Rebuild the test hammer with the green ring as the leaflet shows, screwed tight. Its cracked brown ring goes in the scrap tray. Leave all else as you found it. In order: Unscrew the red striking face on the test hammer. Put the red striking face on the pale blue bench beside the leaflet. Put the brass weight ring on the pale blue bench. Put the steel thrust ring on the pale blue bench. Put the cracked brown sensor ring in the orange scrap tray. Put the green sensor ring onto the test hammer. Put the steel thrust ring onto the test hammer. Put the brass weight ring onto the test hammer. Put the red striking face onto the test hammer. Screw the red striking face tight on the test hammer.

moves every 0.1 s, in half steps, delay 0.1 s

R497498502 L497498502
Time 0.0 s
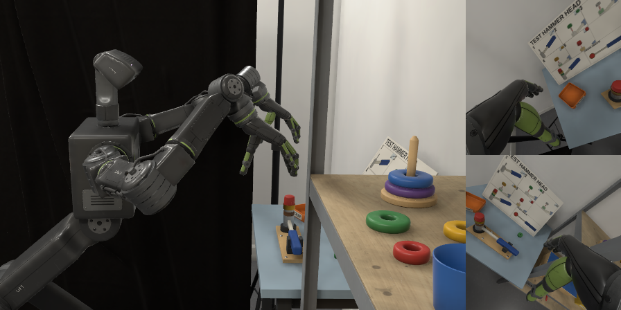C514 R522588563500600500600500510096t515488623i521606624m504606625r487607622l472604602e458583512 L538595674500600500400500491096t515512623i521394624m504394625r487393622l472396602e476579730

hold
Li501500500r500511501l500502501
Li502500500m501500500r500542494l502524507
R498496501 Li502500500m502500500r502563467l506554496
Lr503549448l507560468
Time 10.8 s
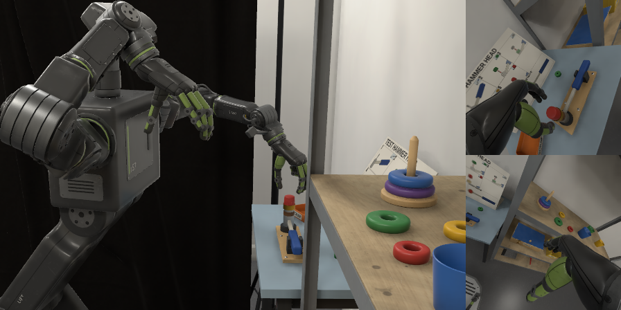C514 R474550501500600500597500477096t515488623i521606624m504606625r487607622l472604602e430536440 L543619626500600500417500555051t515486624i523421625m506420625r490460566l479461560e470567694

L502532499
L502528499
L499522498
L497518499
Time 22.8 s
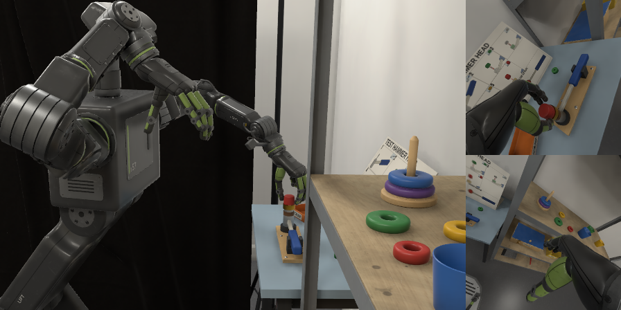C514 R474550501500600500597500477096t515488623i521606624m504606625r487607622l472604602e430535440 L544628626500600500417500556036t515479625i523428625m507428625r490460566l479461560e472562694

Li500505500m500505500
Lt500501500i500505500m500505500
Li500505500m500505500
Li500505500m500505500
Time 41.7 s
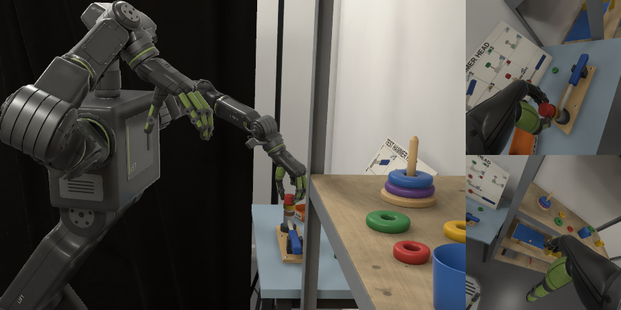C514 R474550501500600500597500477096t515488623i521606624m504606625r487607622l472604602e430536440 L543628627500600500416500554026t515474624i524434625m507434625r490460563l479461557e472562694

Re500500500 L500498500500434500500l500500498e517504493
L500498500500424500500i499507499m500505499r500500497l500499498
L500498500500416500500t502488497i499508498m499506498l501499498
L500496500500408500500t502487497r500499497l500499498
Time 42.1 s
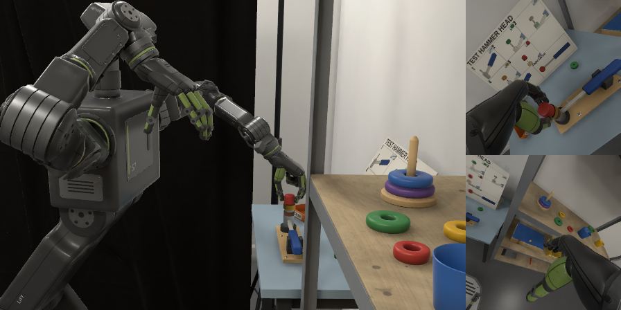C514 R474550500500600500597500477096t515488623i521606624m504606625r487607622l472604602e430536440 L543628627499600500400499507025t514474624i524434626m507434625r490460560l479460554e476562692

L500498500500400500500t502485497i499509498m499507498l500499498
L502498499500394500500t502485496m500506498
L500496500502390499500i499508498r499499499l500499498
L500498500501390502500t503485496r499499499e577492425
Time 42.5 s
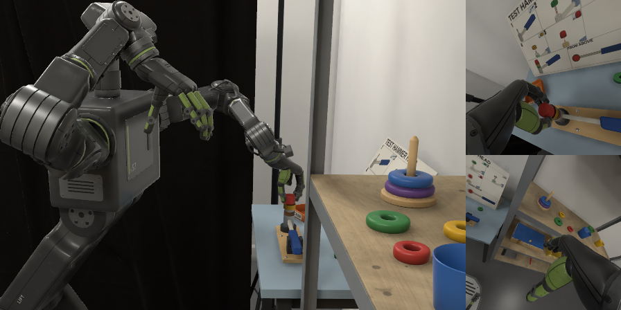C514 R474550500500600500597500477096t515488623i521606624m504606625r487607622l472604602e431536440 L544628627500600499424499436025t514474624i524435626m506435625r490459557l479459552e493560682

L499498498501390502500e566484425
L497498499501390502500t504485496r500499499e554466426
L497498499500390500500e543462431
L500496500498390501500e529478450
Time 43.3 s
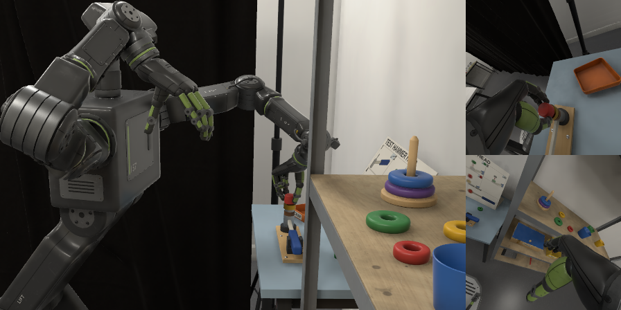C514 R475550500500600500597500477096t515488623i521606624m504606625r487607622l472604602e430536440 L543627627500600501571501429025t514474624i524435626m506434625r490458556l478458551e512554657

L499498503497390499500
L499498503497390499500e484510530
L499496503497388499500
L499496503497388499500
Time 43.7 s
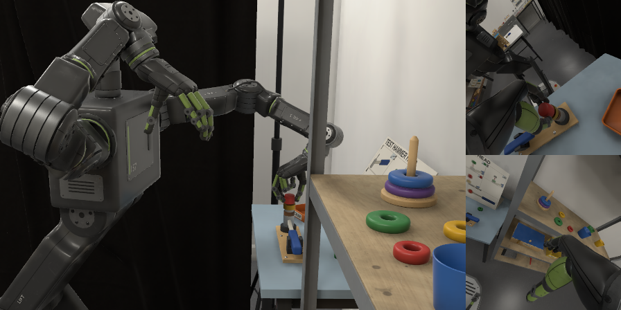C514 R475550500500600500597500477096t515488623i521606624m504606625r487607622l472604602e430536440 L543627626500600501600500505025t514474624i524435626m506434625r490458556l478458551e511557660

L499498503497390499500
L499496503498388497500
L499496503498388497500
L499498503496388498500t505485496i498508497r500499500
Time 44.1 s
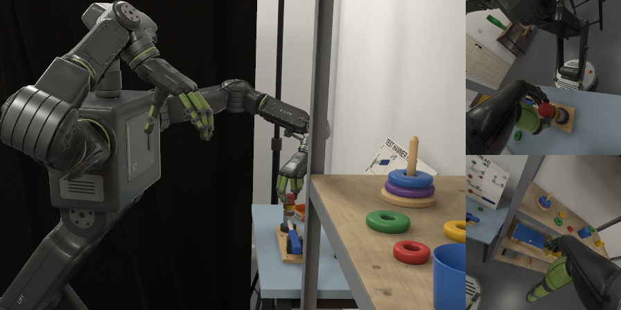C514 R475550500500600500597500477096t515488623i521606624m504606625r487607622l472604602e430536440 L543627627500600502564499577025t514474624i524434626m506434625r490458556l478458551e501559674

L499496503497388499500
L501496502497398499500
L500496500496440498500
hold
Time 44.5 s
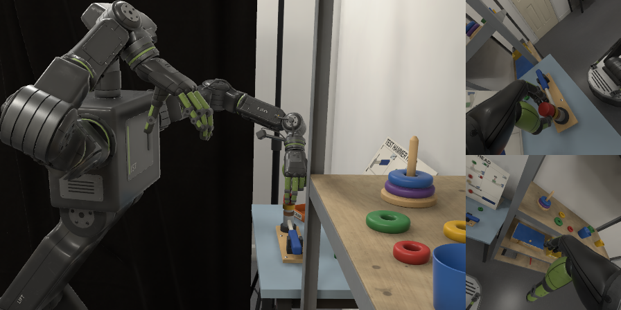C514 R474550501500600500597500477096t515488623i521606624m504606625r487607622l472604602e430536440 L543627627499600501495499600025t516474624i524434625m506434625r490457556l478458551e485560687

hold
L502496499499498498500
Lt502486497i498510498
L497496499
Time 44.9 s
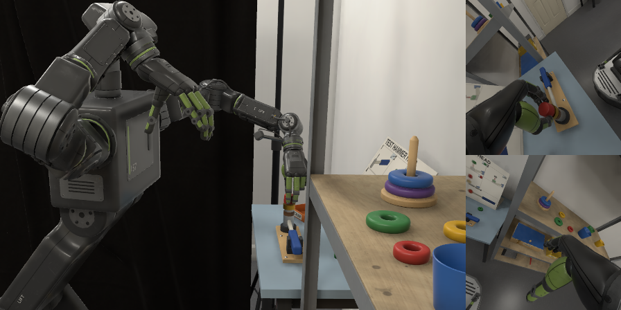C514 R475550501500600500597500477096t515488623i521606624m504606625r487607622l472604602e431536440 L544627627500600500491500600025t516474624i524434625m506434625r490457556l478458551e483561688

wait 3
L497496499
hold
hold
Lt501486496i499509497m500505498
L497496499500502500500t500493499i500504499m500502499
L497496499500504500500t500501500i500499500m500499500
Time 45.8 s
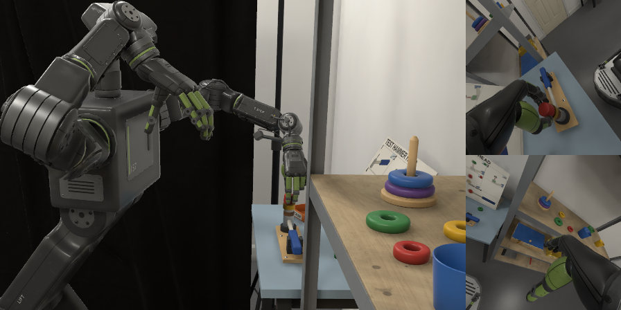C514 R475550501500600500597500477096t515488623i521606624m504606625r487607622l472604602e431536440 L544627627500600500491500600025t516474624i523434626m506434625r490457556l478458551e483561689

L497496499500506500500t500503500i500498500m500498500
L497496499500514500500t500504500i499496500m500496500
L498498501502548499500t500510500i500489500m500490500r500501502l500501502
L498500501502582499500t500507500i500491500r500503504l500501503e566492454
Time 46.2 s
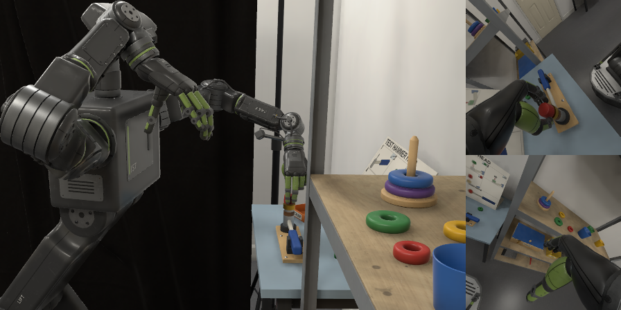C514 R474550501500600500597500477096t515488623i521606624m504606625r487607622l472604602e431536440 L543627627500600500502500600033t516478625i523430626m506431625r490457556l478458551e484561688

L499498498500598500500i500495500r500503505l501502506
L501498497500602500500r500501506l500501504
L499500498501602502500r500500504
L497498499503602501500r500499503l500500502e557494434
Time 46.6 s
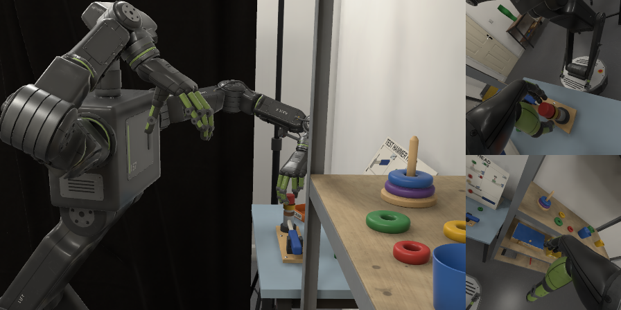C514 R475550500500600500597500477096t515488623i521606624m504606625r487607622l472604602e430535440 L544627627500600499569500573046t516484624i523422626m506423625r490460563l478460556e498560677

L497496499502602499500r500500502
L498496501502602499500r500500502
L498498501503602501500l500500501e530490451
L498500501503602501500
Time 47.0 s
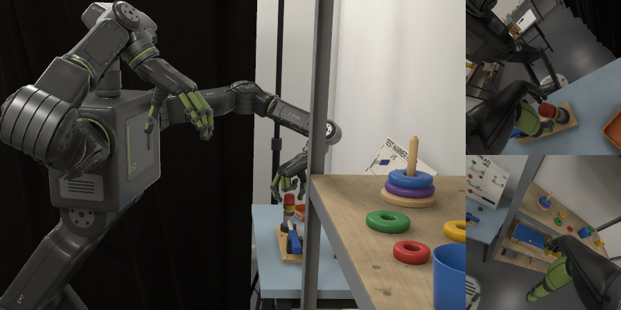C514 R475550500500600500597500477096t515488623i521606624m504606625r487607622l472604602e430536440 L543627627500600499600500504046t516484624i523422626m506423625r490460566l478460558e509559664

L498498501502602499500l501500501
L498498501502600499500e508478480
L498498501502600499500
L497498499500600500500
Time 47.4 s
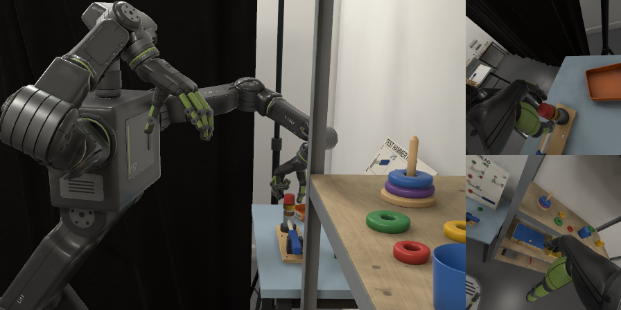C514 R475550500500600500597500477096t515488623i521606624m504606625r487607622l472604602e430536440 L544627627500600500574500433046t516484624i523422626m506423625r490460566l479460559e512555658

L499498498500600500500
L500498500502600499500
L498498501502600499500
L498498501500602500500e470482541
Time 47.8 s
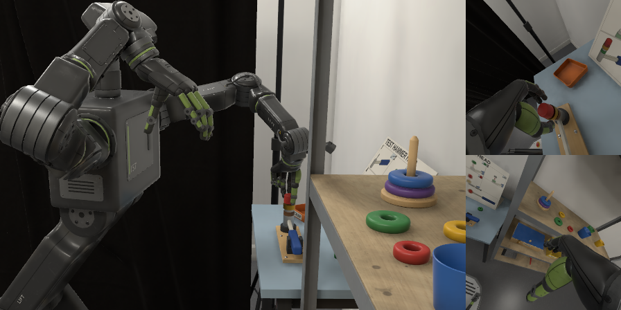C514 R475550500500600500597500477096t515488623i521606624m504606625r487607622l472604602e430536440 L544627627500600500507500400046t516484624i523422626m506423625r490460566l479460559e510552660

L498498501500600500500
L498498501500600500500e451508564
L497498499500602500500e436528578
L498498501502592499500e431538577
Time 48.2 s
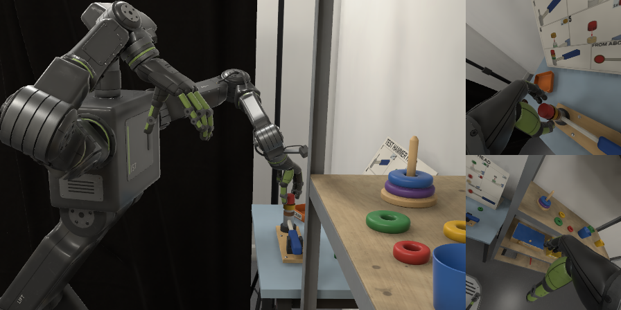C514 R475550500500600500597500477096t515488623i521606624m504606625r487607622l472604602e430536440 L543627627499600500435499424046t516484624i523422626m506423625r490460566l479460559e501551672

L499498503501556497500
L499498503499518498500
hold
L499498498500500500500
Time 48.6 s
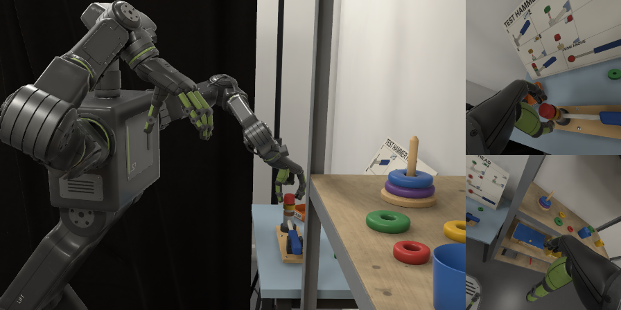C514 R474550501500600500597500477096t515488623i521606624m504606625r487607622l472604602e430536440 L543627627500600500413500452046t516484624i523422626m506423625r490460566l479460559e492556682

hold
hold
hold
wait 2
L500500500
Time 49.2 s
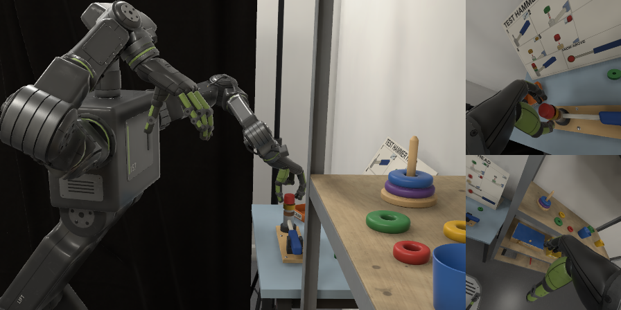C514 R475550500500600500597500477096t515488623i521606624m504606625r487607622l472604602e430536440 L543627627500600500412500452046t516484624i523422626m506423625r490460566l479460559e492556682

hold
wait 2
Lt499495500i501506499m500505500
hold
Lt500495500i500506500m500505500
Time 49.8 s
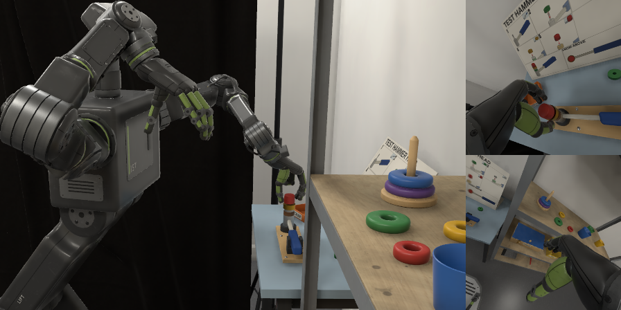C514 R475550500500600500597500477096t515488623i521606624m504606625r487607622l472604602e430536440 L544627627500600500413500451044t515483625i523424626m506424625r490460566l479460559e492556682

Lt500496500i500504500m500505500
L498498501t500496500i500504500m500505500
Lt500496500i500505500m500505500
Lt500500499i500505500m500505500
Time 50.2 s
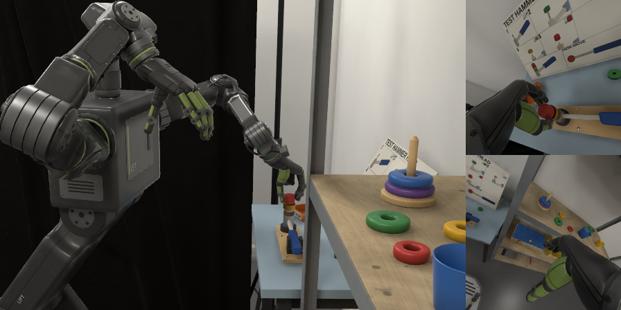C514 R475550500500600500597500477096t515488623i521606624m504606625r487607622l472604602e430536440 L544627627500600500413500452032t515478625i524431625m506431625r490460566l479460559e492556682

Li500505500m500505500
Li500503500m500502500
Lt500493499i499501499m500501499
Lt501486498i499503499m500503498r500500497l500500498
Lt501483497i499505498m500505498
